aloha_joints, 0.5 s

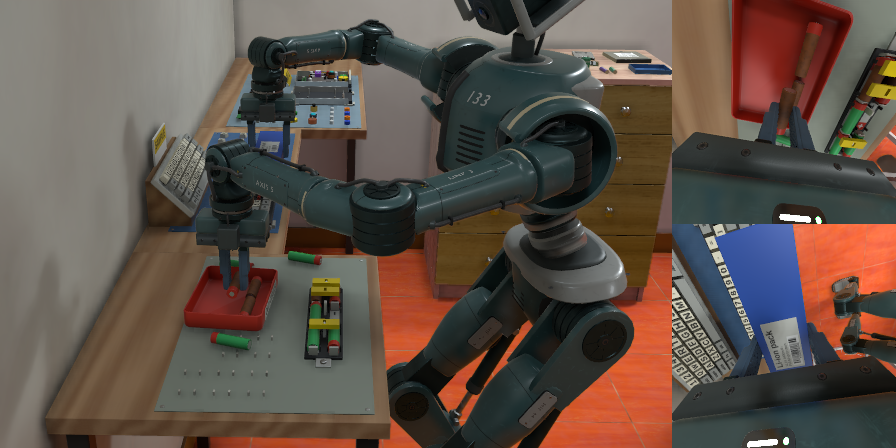R joints 100 70 -95 106 -85 93 -44, 428 -352 131, 0 0 -100, -98 18 0, 58. L joints 83 23 -84 78 83 -93 -50, 530 102 65, 0 2 -100, -97 26 1, 16. Torso joints 327. Base. Camera 581 1320 711, -16 -90 -41, -99 17 1
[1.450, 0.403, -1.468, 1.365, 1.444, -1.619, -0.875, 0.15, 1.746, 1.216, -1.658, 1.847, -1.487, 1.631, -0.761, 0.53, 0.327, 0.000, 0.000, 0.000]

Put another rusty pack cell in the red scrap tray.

[1.390, 0.356, -1.489, 1.265, 1.392, -1.547, -0.936, 0.00, 1.746, 1.217, -1.658, 1.846, -1.486, 1.631, -0.762, 0.44, 0.327, 0.000, 0.000, 0.000]
